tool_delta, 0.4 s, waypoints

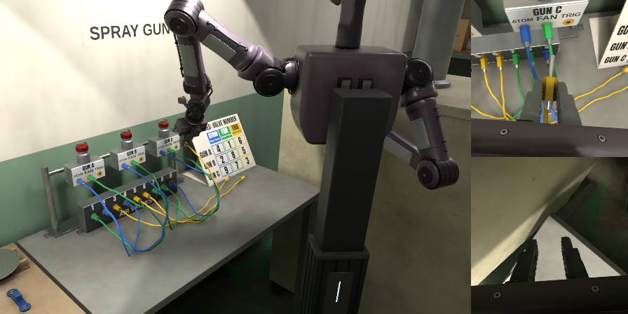R 484 631 1497, -9 89 44, -5 44 -90, 28. L -177 555 1418, -29 86 41, 81 -1 59, 16. Base. Camera 846, 1 40 92, 100 -3 0

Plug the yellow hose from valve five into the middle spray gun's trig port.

R500500500500500500500 L500401505511500483484 B500500500
